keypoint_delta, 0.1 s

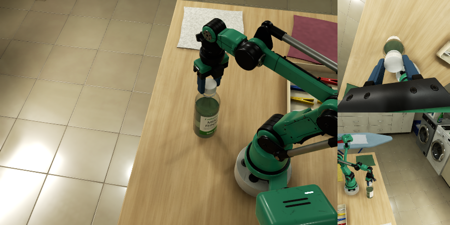R 86 732 615, 0 100 0, 86 0 52, 36. Camera 1756, -2 81 59, 100 2 0

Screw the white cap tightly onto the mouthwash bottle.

R500505500509501505492501495
